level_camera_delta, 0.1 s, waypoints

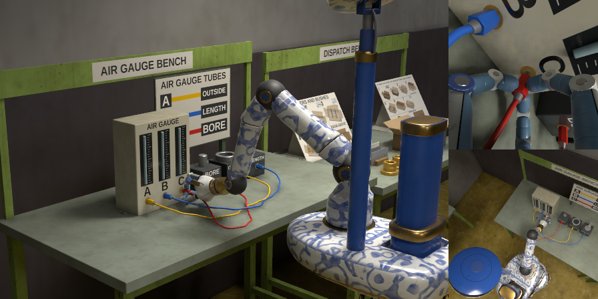R -135 766 2280, -69 33 65, 47 -48 74, 12, tips 0 -15 132, 11 7 132, -12 7 132. Base. Camera 1671, 0 26 97, 100 0 0

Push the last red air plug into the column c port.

R491501506500500500488t500518487i476486477m524486478
